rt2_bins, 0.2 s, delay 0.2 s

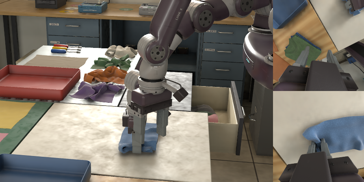R 471 117 817, 0 -8 -100, 1 -100 8, 20. L 412 341 973, 0 0 -100, -70 -71 0, 62. Base. Camera 329 1336 1456, 11 -93 -34, -99 -13 2

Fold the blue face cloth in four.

0 128 128 128 129 130 128 236 128 128 128 128 128 128 88 128 128 128
